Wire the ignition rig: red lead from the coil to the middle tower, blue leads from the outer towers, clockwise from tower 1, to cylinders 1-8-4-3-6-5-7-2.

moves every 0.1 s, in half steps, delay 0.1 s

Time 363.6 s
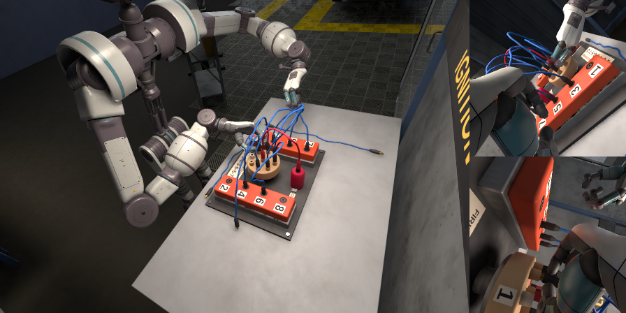C544 R503668428551531419585495552007t524539634i527578635m508554593e387676371 L548661481515591462549526583006t524461633i526423635m509446593e498600616

hold
R502498499
R502492496
R503482498501502497500
R503478498502502496500
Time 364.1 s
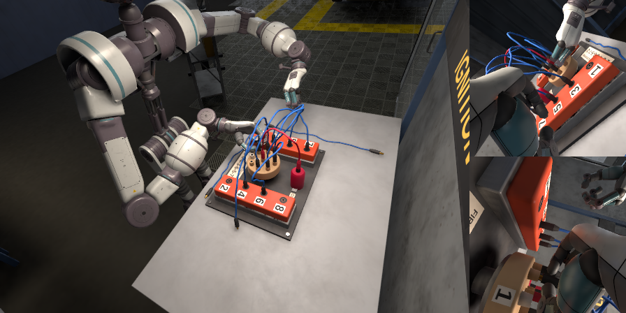C544 R503667428551531419585495552007t524539634i527578635m508554593e388676371 L548661481515591462549526583006t524461633i526423635m509446593e498600616

R504478499502500496500
R504482499502500496500
hold
R500498500
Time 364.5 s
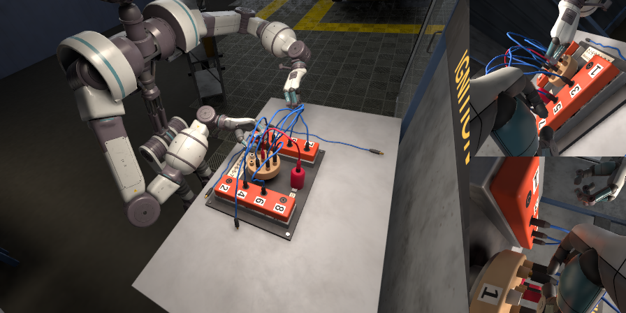C544 R504663428551531420586492551007t524539634i527578635m508554593e389676372 L548661481515591462549527583006t524461633i526423635m509446593e498600616

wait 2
Rt500503500i500496500
Rt500505500i500495500
Ri500495500
Rt500499500i501495500
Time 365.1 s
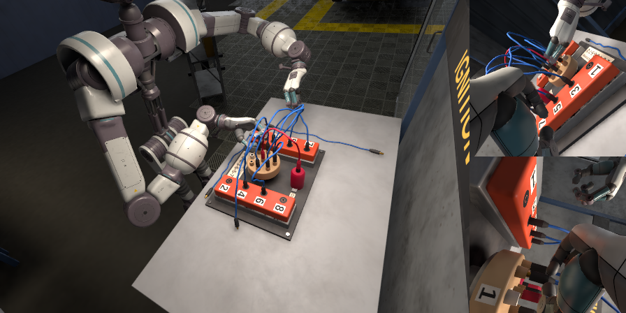C544 R504663428551531420586492551003t524541634i527575636m508554593e389676372 L548661481515591462549526583006t524461633i526423635m509446593e498600616

Rt501504498i501495498
Rt502516491i503485491m500500497
Rt504527484i505477484m500499496
Rt505529482i506475482
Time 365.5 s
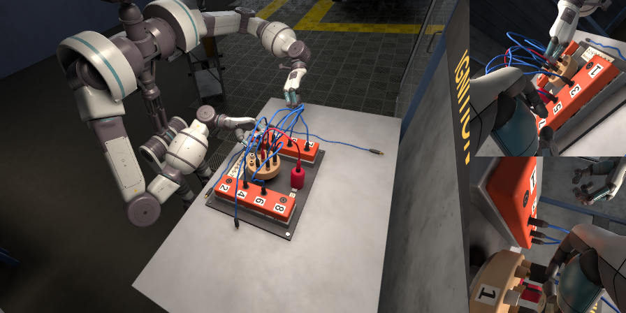C544 R504663428551531420586492551000t524543633i527571635m508554592e389676372 L548661481515591462549526583006t524461633i526423635m509446593e498600616

R500500500t505530482i506474482m500500496
Ri506473482m500500496
Rm500500496
Rt505529481i506473481m500500496
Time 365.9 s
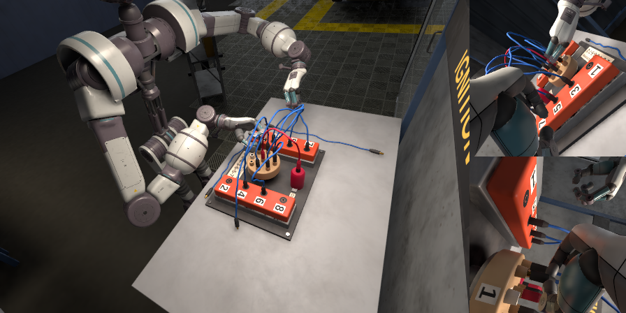C544 R504663428551531420586492551000t524544633i527571635m508554587e389676372 L548661480515591462549526583006t524461633i526423635m509446593e498600616

hold
R502502499m500500496
R500506500
R500510500502500499500m500501497
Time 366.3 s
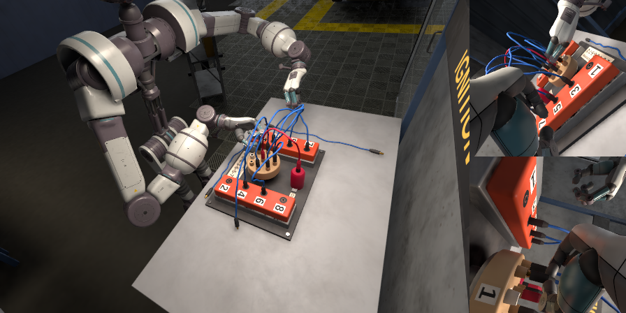C544 R504663428551531420586492551000t524544634i527571635m508554583e389676372 L548661481515591462549526583006t524461633i526423635m509446593e498600616

R500514500502500496500
R499516498
R499518498m500501499
R499520498500500500500
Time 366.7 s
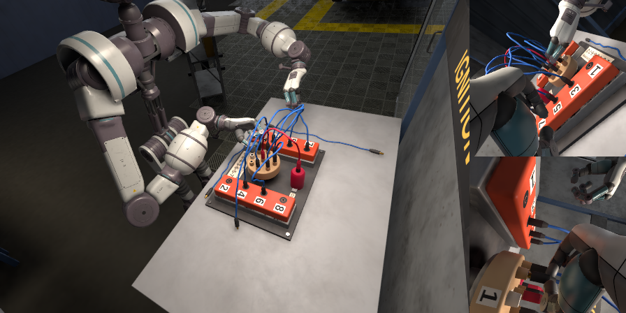C544 R504663428552530420585489551000t522544633i527571635m508555580e388676372 L548661481515591462549527583006t524461633i526423635m509446593e498600615

R499524498502500499500
R498524497
hold
hold
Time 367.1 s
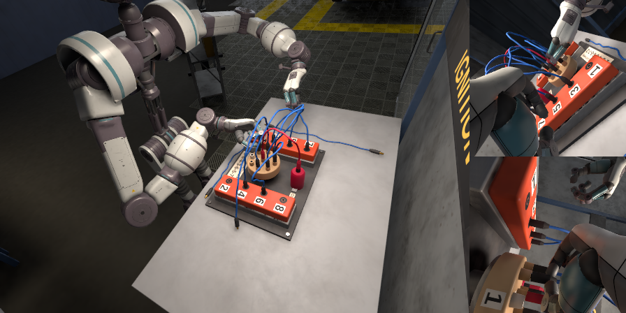C544 R504665428552531420585487551000t521545633i527571635m508556579e386676372 L548661481515591462549527583006t524461633i526423635m509446593e498600615

R501516497
hold
R501510497
R501500497
R501496497
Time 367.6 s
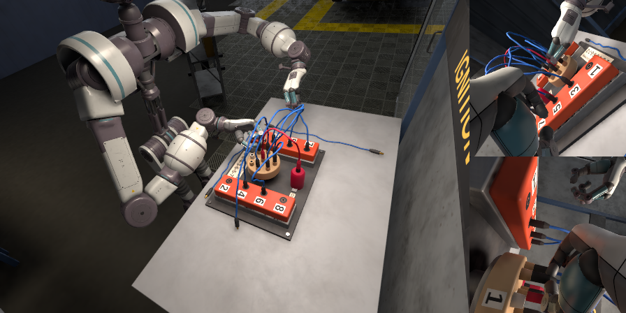C544 R504664428552531420585487551000t521545633i527571635m508556579e386676372 L548661481515591462549526583006t524461633i526423635m509446593e498600615

hold
hold
hold
hold
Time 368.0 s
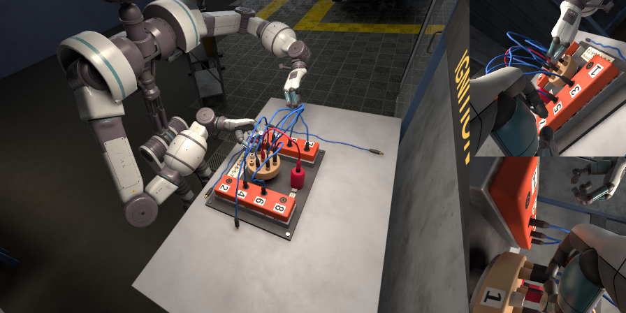C544 R504664428552530420585488551000t523544633i527571635m508556579e386677372 L548660481515591462549526583006t524461633i526423635m509446593e498599616

R502498499
R502496499
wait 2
Rt503516492i503485492
Rt499500500i500499500
Rt499499500i499500500
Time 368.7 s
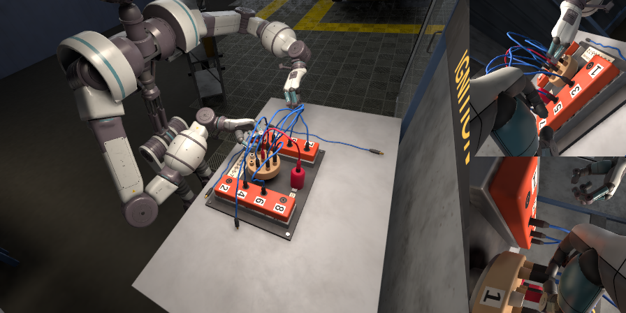C544 R504664428552530420585488551000t524544634i529570635m508556579e387676372 L548660480516591462549526583006t524461633i526423635m509446593e498599616

Ri497501500
R501502497t500499500
Ri499501500
Rt500495499i498505499m500500501
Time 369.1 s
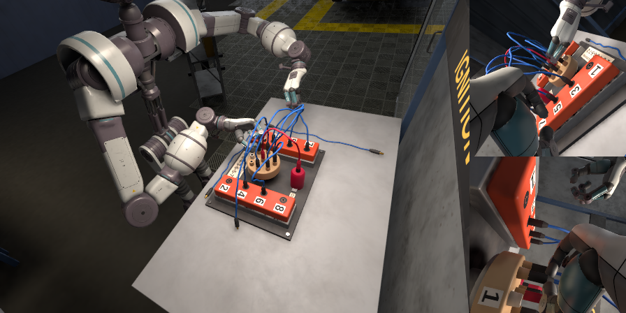C544 R504663428552530420585488551002t523542634i528572636m508556579e387676372 L548661481515591462549527583006t524461633i526423635m509446593e498600616

Rt501495499i498507499m500499506
Rm500498509
Rt501500500i500502500m500498509
Rm500500507
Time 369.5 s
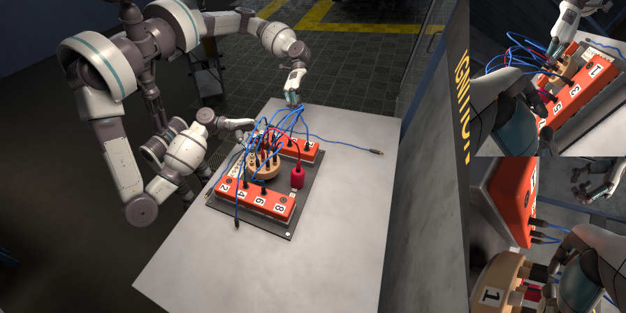C544 R504664428552531420585488551008t524537633i526579635m508554587e387676372 L548661480515591462549526583006t524461633i526423635m509446593e498600615

Rm500501505
R496500505
R492496513m500500502e505502504
R485494521500498500500
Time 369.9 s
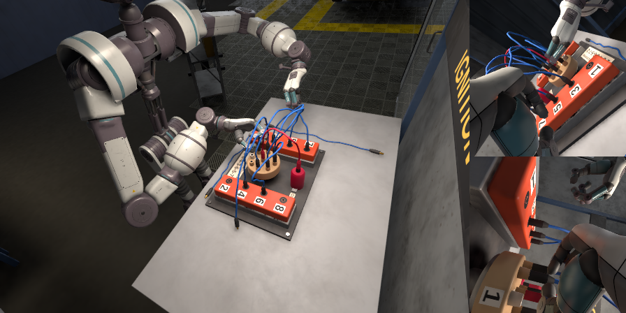C544 R504664429552531420585488551007t524538633i526578635m508555592e387676372 L548661480515591462549526583006t524461633i526423635m509446593e498600616

R481494526499494503500
R476506522499488506500
R477518512501480509500
R479530504502472513500
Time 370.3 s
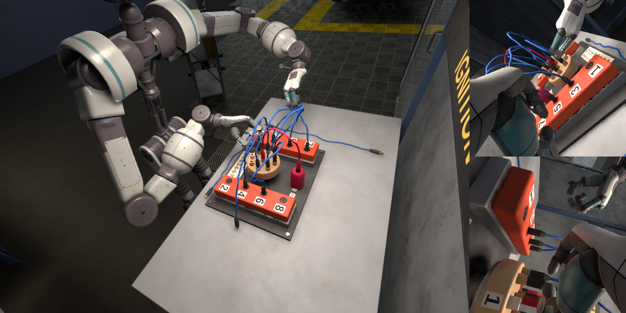C544 R500664434556532423582490556007t524539633i526578635m508554593e386677373 L548661481515591462549527583006t524461633i526423635m509446593e498600616

R479536497499468517500
R481540496498464518500e474442416
R482540495498464518500e481436415
R482540495498464518500e483434418
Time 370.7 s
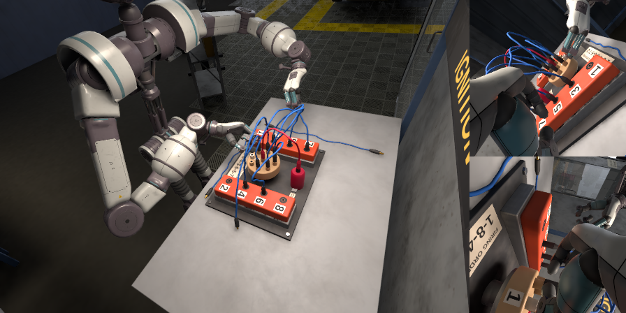C544 R496671434568538437568500574007t524539633i526578635m508554593e380668359 L548661480515591462549527583006t524461633i526423635m509446593e498600616

R481540493498464518500e484432424
R480534484495466518500e487426425
R481526474495468518500
R479520461495470518500
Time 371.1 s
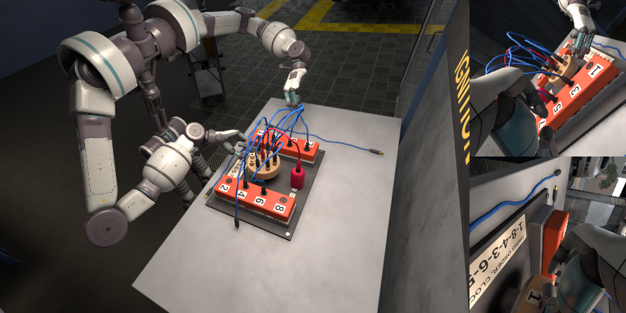C544 R492679433576545453548510587007t524539633i526578635m508554593e377655344 L548661481515591462549526583006t524461633i526423635m509446593e499600616

R477512450495472518500
R476504437495474518500
R474498426493476519500
R472490413493478519500
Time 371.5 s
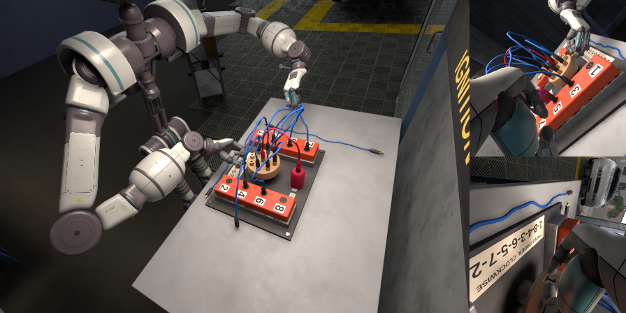C544 R487681422578552466529519594007t524539633i526578635m508554593e372636329 L548661481515591462549527583006t524461633i526423635m509446593e498600616

R472482401493480519500
R472476394493480519500
R472476394493482519500e443378468
R472474394492484517500e440394482
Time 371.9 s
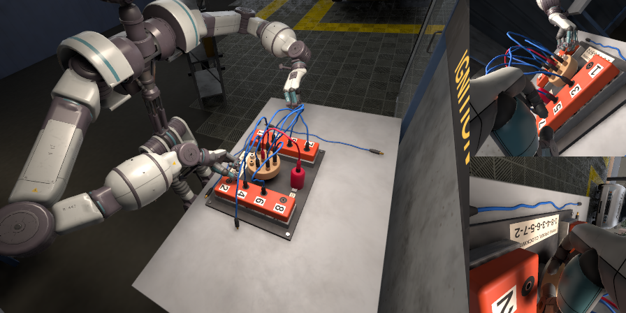C544 R481678403576560474512526596007t524539633i526578635m508554593e364609317 L548661480515591462549527583006t524461633i526423635m509446593e498600616

R470476395491484515500
R472478399492484513500
R477486405493484507500
R481490415494482502500
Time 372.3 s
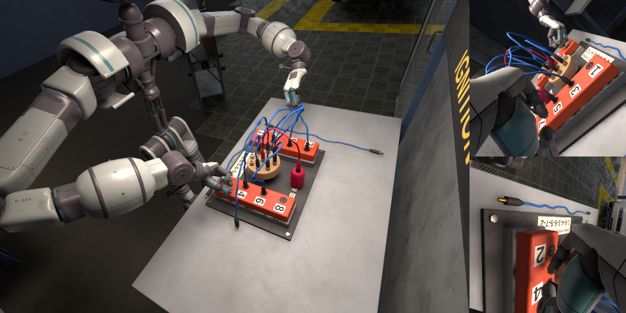C544 R475673382573566479498532595007t524539633i526578635m508554593e351589315 L548661481515591462549527583006t524461633i526423635m509446593e498600616

R483498425497482495500
R486506438500482488500
R487516451502482484500
R492522462504482481500
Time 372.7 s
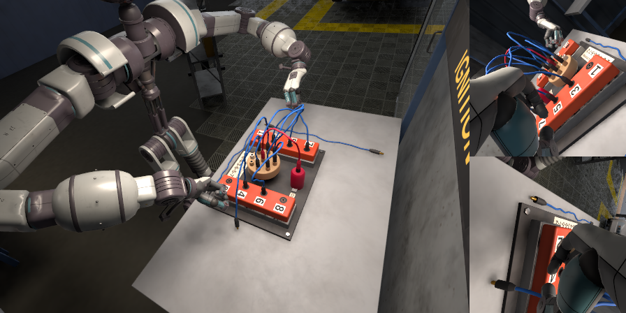C544 R471673368578561488487534593007t524539633i526578635m508554593e340583317 L548661481515591462549527583006t524461633i526423635m509446593e498600616

R496532472507482478500
R499536479507486478500
R501530487506492484500
R501522494503496491500
